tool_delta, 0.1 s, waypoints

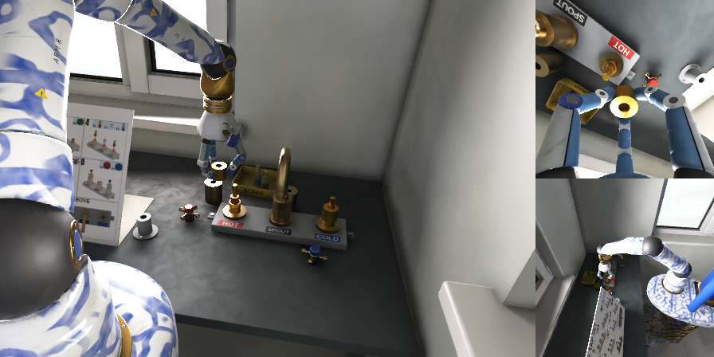R -89 428 729, 0 100 0, -100 0 7, 30, tips 0 -24 146, 20 11 145, -19 11 146. Base. Camera 564, 3 52 85, 100 -6 0

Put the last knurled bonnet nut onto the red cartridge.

R507471497500500484486t500515494i481489490m519490490 B500500500
